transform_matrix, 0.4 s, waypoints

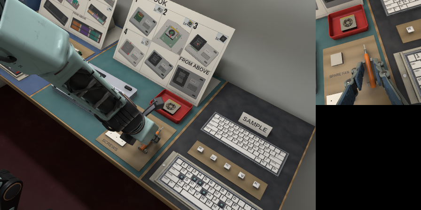R 460 -323 44, 52 1 -86, 0 -100 -1, 26. Base. Camera 21 -596 739, 59 35 -73, 59 -80 9
matrix: 0.857 -0.002 0.516 0.460 -0.006 -1.000 0.006 -0.323 0.516 -0.008 -0.857 0.044; gripper: 0.026
base: 0.000 0.000 0.000

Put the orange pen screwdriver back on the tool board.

matrix: 0.912 0.006 0.411 0.458 0.003 -1.000 0.008 -0.322 0.411 -0.006 -0.912 0.094
